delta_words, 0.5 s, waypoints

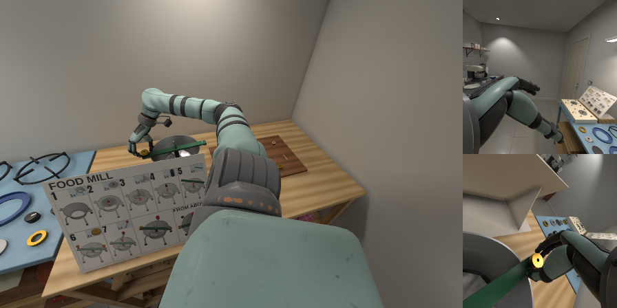R -328 457 481, 0 100 -1, -72 -1 -69, 32, tips 13 17 104, 18 62 105, 3 62 105. L -419 40 -263, -60 54 58, 78 27 56, 81, tips 13 10 103, 18 -89 104, 3 -89 105. Base. Head -80 43. Camera 626, 2 69 72, 100 -3 0

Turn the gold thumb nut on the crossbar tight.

R left 2 near 2 ccw 33 close 1t500499500i500500500 L left 2 down 1 near 1 B500500500
